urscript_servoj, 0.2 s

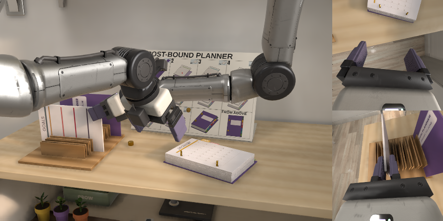R joints 12 10 -69 91 -2 -22 19, 338 166 889, 45 80 -41, 87 -49 0, 13. L joints -44 27 -50 136 -21 -57 4, 60 45 926, 34 -40 -85, -77 -64 0, 94. Torso joints 593. Base. Camera -636 216 1184, 92 -25 -29, -26 -96 -1
servoj([0.2154, 0.1669, -1.2046, 1.5873, -0.0399, -0.3768, 0.3283]) # right
rq_move(220) # right
servoj([-0.7673, 0.4674, -0.8781, 2.3739, -0.3723, -0.9950, 0.0665]) # left
rq_move(0) # left
set_torso([0.593])
set_base([0.000, 0.000, 0.0000])

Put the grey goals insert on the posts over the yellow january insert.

servoj([0.2153, 0.1640, -1.2045, 1.5839, -0.0406, -0.3768, 0.3277]) # right
rq_move(255) # right
set_base([0.000, 0.000, -0.0001])
